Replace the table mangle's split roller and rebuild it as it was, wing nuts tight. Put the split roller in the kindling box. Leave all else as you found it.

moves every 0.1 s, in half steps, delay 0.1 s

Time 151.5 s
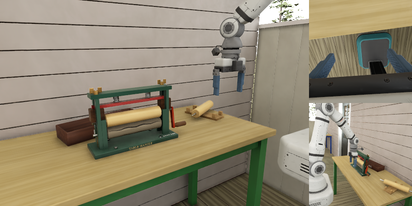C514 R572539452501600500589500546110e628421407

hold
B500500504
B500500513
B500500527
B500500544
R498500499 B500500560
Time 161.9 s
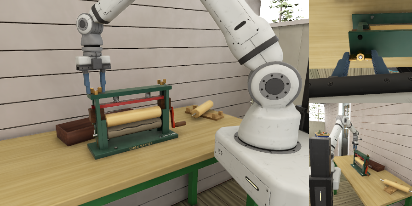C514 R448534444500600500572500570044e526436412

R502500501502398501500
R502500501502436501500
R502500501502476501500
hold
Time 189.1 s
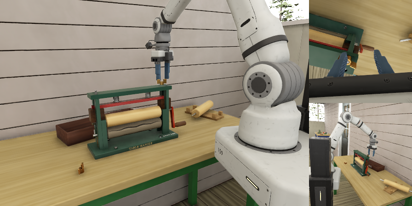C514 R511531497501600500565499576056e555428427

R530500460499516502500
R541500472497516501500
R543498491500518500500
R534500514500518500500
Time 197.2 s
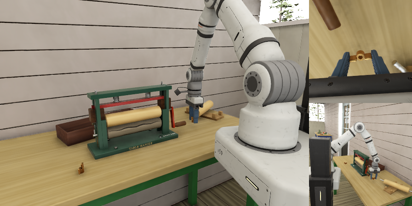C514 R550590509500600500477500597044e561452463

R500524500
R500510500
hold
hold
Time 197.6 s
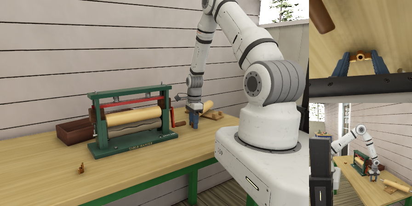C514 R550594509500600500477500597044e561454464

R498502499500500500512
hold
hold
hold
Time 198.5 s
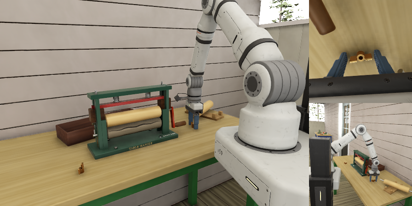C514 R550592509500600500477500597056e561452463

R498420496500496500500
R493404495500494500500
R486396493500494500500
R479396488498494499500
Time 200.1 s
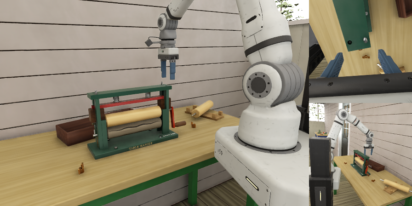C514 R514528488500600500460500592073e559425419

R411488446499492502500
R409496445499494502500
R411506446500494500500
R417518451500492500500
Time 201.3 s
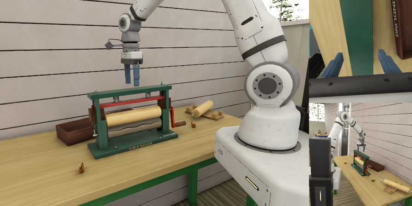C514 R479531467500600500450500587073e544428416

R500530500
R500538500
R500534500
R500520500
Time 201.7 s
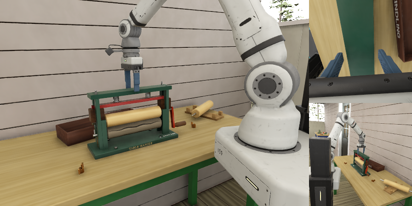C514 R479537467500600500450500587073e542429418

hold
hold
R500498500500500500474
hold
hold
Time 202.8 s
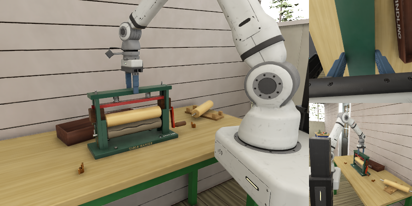C514 R479539467500600500450500587057e541430419

R501474498
R501458498
R501448498
R502436497
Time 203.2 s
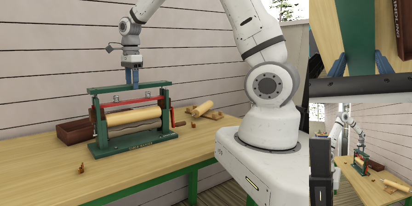C514 R479533467500600500450500587057e543429417

R502430489
R508444471
R511470452
R515512435
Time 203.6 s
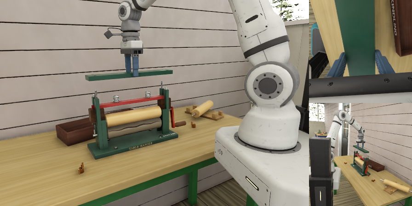C514 R480521463500600500450500587057e548426412

R518548428
R518572428500500500500
R516580431
R514584437
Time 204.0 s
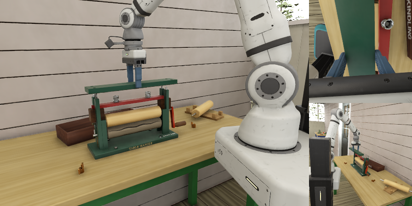C514 R483532448500600500450500587057e551424407

R515586440
R515588443
R514590444
R515590447
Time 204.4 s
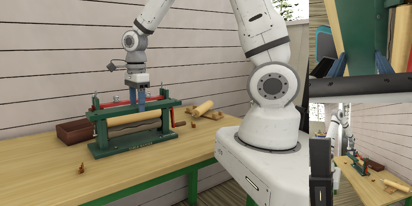C514 R486551435500600500450500587057e546425406

R513590449
R512592450
R511594452
R511594456
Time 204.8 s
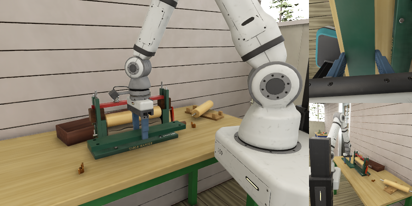C514 R489574423500600500450500587057e530433408

R510590461
R506576473
R503558485
R502536494
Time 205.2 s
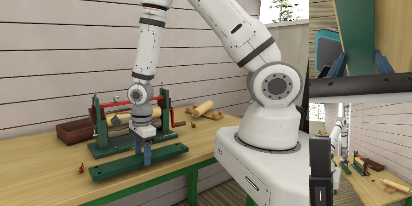C514 R491590417500600500450500587057e518441408

R501522498
hold
hold
R502504501500500500516
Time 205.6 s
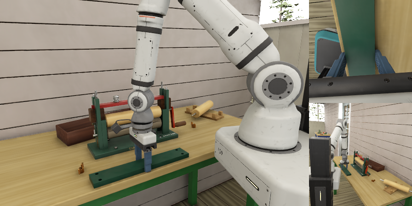C514 R491594416500600500450500587057e513445409

hold
hold
R500504500
hold
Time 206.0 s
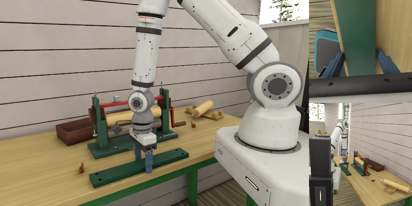C514 R491595416500600500450500587073e513445410

hold
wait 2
R500486500
R500468500
R499438504
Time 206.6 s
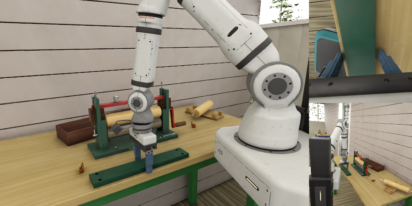C514 R491594416500600500450500586073e514444409

R498414511
R496400519
R494398530
R489402544
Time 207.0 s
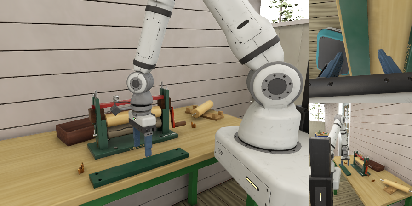C514 R490574419499600500450500587073e533431406

R487408554501500498473
R485414565
R482420572500500500500
R481430581
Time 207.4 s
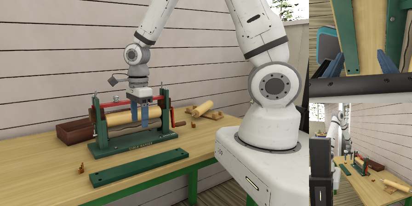C514 R487555432500600500450500587060e544426406

R480438586
R478446592
R476456595
R476474595
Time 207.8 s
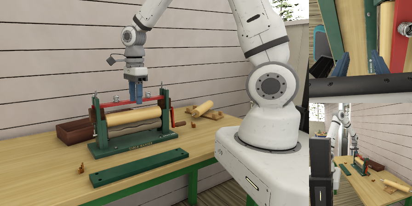C514 R483543448500600500450500587046e546426410

R478490589
R486508563
R492518533
R498514511
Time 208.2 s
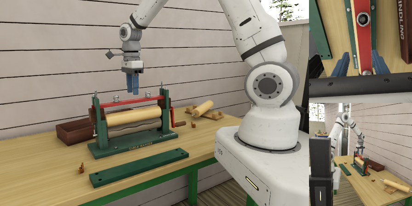C514 R479540466500600500450500587046e541430418

R499506502
hold
hold
hold
R500512500
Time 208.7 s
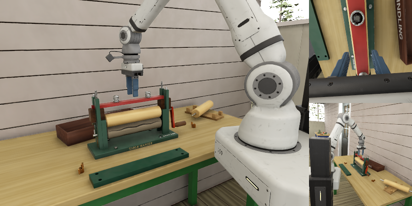C514 R479542467500600500450500587046e540431419

R500526500
R500534500
R500530500
R500518500
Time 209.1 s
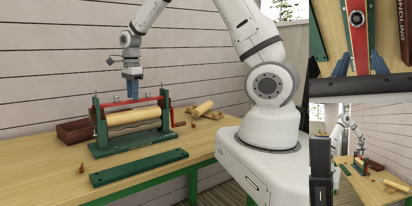C514 R479548467500600500450500587046e538433421

hold
hold
R500500500500500500474
hold
hold
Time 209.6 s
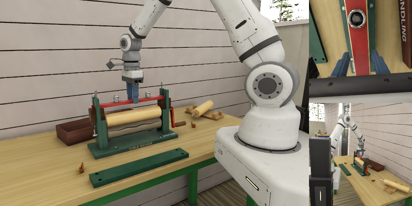C514 R479549467500600500450500587046e537433422

hold
hold
hold
hold
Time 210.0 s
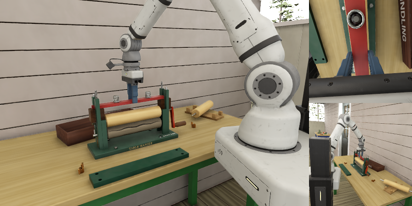C514 R479549467500600500450500587030e537433422

hold
R500484500
R500466500
R501444498
R501428498
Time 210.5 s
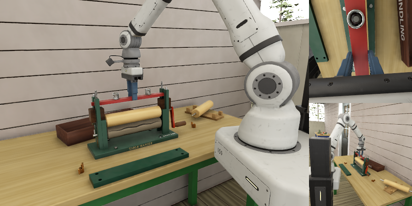C514 R479545467500600500450500587030e538432421

R502416497
R506410492
R515416474
R526436455
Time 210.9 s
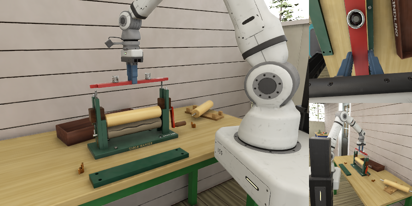C514 R480527466500600500450500587030e545428415

R535486442
R537538438
R531578444
R526594455
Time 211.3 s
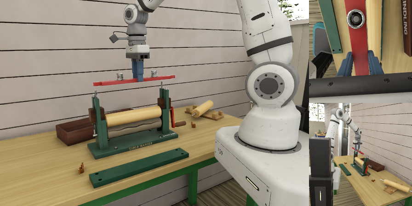C514 R487530452500600500450499587030e553423407

R521604466
R515606474
R512610479
R510610482
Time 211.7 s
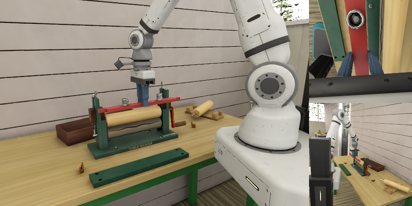C514 R491550446500600500450500587030e548425409

R508610488
R506608492
R505608493
R502606494
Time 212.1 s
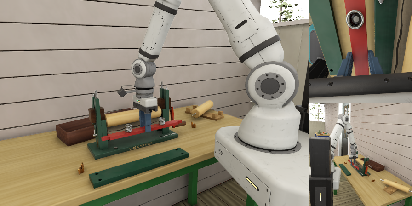C514 R492578444500600500450500587030e530436420

R502590497
R501568498
R500542500
R500524500
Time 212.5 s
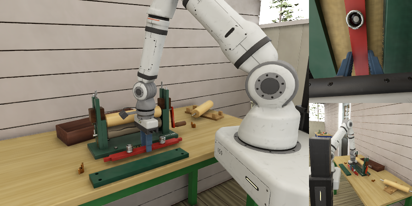C514 R493593443500600500450500587030e521445426

R500510500
hold
hold
R500506500500500500516
hold
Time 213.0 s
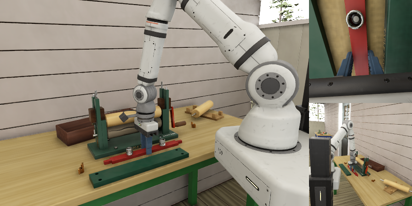C514 R492594443500600500450500587030e519447427

hold
hold
hold
hold
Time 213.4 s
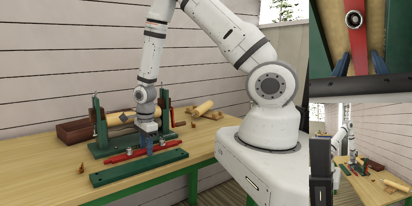C514 R492595443500600500450500586046e518447427

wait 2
R501488498500502500500
R501468498500506500500
R500440500500516500500
R500418500500526500500
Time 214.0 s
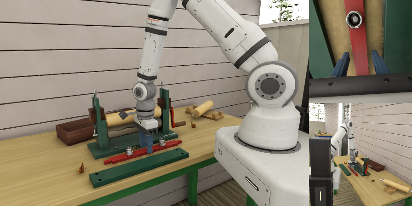C514 R492590443500600500453500588046e520445426

R496402499500534500500
R491396499500538500500
R487396501500538500500
R483398503500538500500
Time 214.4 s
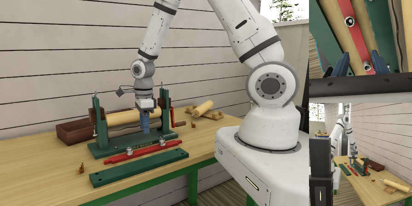C514 R491567443500600501480499598046e537431415

R478398504498538499500
R474400502498536499521
R467400502500536500500
R462402503500538500500
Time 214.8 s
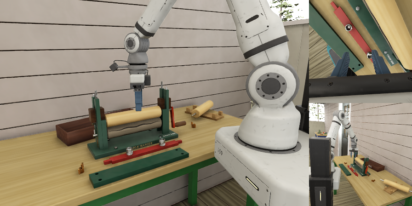C514 R486548444500600500504499600046e545426409

R456406504500538500500
R451410505498538499500
R441416505497538501500
R431424506499536502500
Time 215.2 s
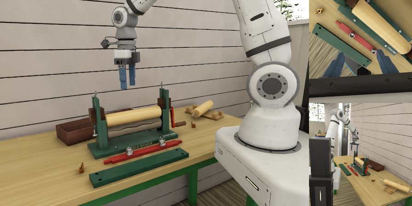C514 R476527445500600500532500595067e549424406

R419442508500536500500
R409466508500538500500
R409508508500538500500
R418546509500538500500
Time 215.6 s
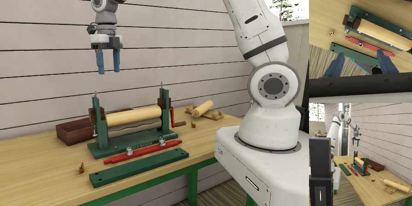C514 R458517447500600500557499582067e540428408

R439578507500538500500
R458594505499536502500
R477596501499534502500
R487588501502532501500
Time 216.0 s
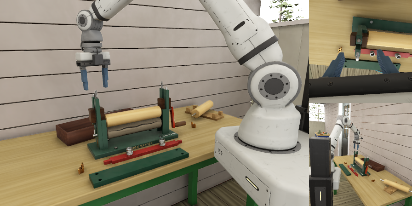C514 R447534448501600500577499564067e526436413

R494566501502526501500
R497544501499516502500
R502520501499508502500
hold
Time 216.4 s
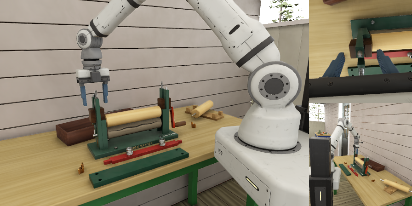C514 R445547448500600500587500550067e520441415

R500498500
hold
R500502500
R500510500
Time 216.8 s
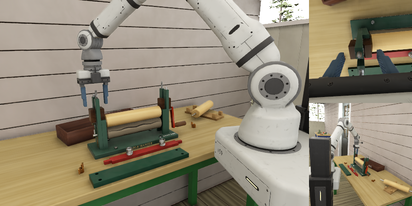C514 R445547448500600500587500550067e520441415

R500520500
R500524500
R501524498
R501514498
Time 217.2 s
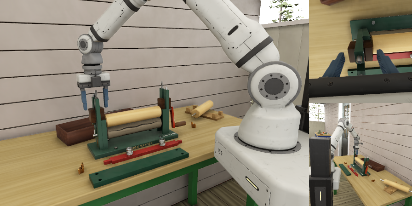C514 R445552448500600500587500550067e518443416

R500506500
hold
R502500501500500500474
hold
R500498500
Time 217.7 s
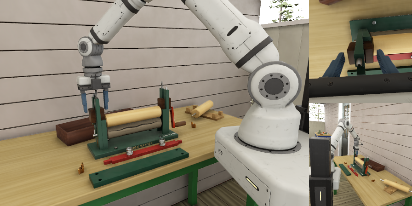C514 R446552448500600500587500550066e518443416

hold
hold
hold
hold
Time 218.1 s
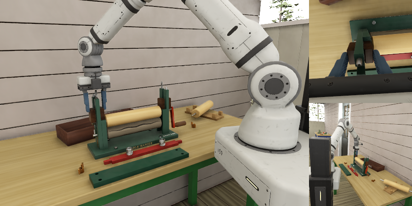C514 R445552448500600500587500550051e518443416

hold
R500484500
R500468500
R503448499
R503434499
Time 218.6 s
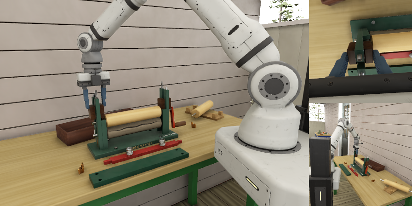C514 R446546448500600500587500550051e520441415

R500426500
R500428500
R500428500
R500424500
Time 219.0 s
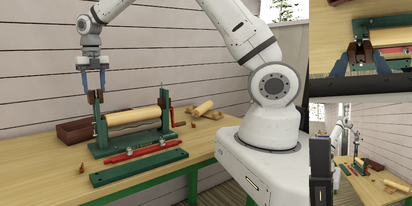C514 R445533448500600500587500550051e524438414

R497414498
R492412494
R480428486
R469460481
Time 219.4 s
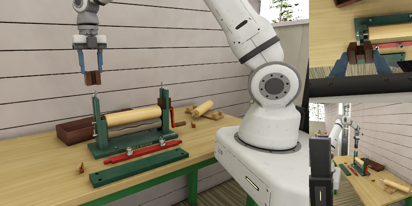C514 R444515447500600500587500550051e528435411

R457512475
R450556473
R453586473
R460598477
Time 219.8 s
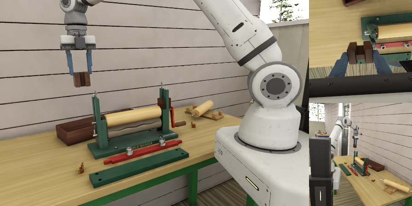C514 R434522441501600500587499550051e519440411

R466602479
R468604483
R472606484
R476606486
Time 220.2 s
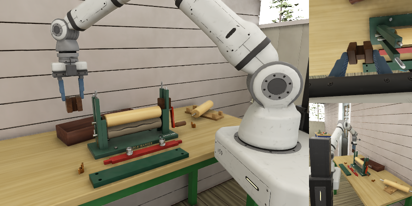C514 R428542438501600500587499550051e511447411

R479606488
R484608491
R487608494
R492604494
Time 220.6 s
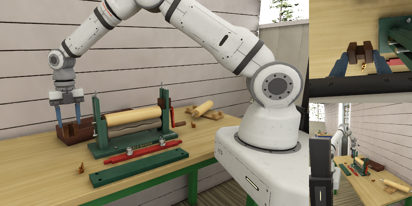C514 R424565435501600500587500550051e502458412

R495586497
R497564498
R498540499
R500526500
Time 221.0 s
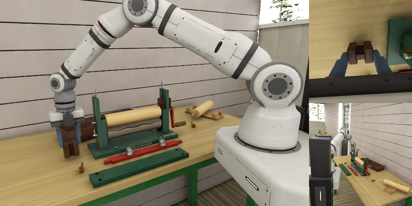C514 R422582434500600500587500550051e495468414

hold
R502502501
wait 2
R500502500500500500516
hold
